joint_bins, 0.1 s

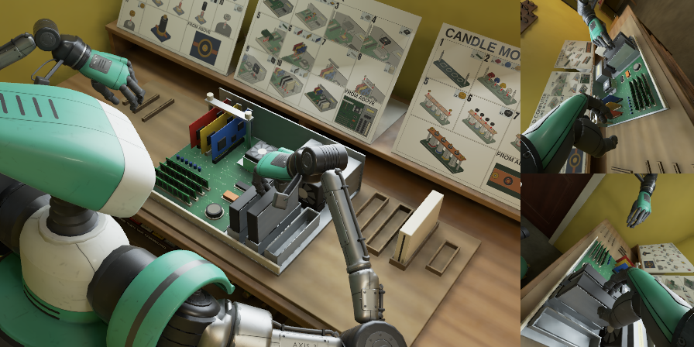R joints 66 52 -41 117 96 -76 -36, 452 -91 136, 20 11 -97, 1 99 11, 21, tips 15 29 124, 24 65 125, 7 65 125, -10 43 56, -22 42 51. L joints 92 97 -60 123 116 -66 -48, 428 308 204, 36 9 -93, -36 93 -5, 30, tips 14 -24 124, 24 -69 125, 7 -70 125, -10 -40 66, -21 -39 60. Torso joints 212. Base. Camera -281 -623 1026, 58 45 -68, 61 -79 0

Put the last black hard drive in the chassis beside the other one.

126 129 128 129 128 129 127 16 128 128 128 128 128 128 128 128 128 128 128 128 128 128 128 128 128 128 128 128 128 128 80 128 128 128 128 128 128 128 128 128 128 128 128 128 128 128 128 128 128 128
